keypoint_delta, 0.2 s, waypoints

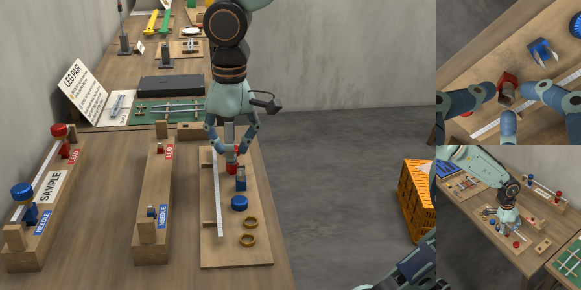R 13 420 699, 0 100 0, -90 1 -43, 29, tips 0 -23 146, 19 11 147, -20 11 147. Camera 477, -2 50 86, 100 3 0

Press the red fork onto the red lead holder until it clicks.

R501515500488500495510500505t500504500i494497498m506497498
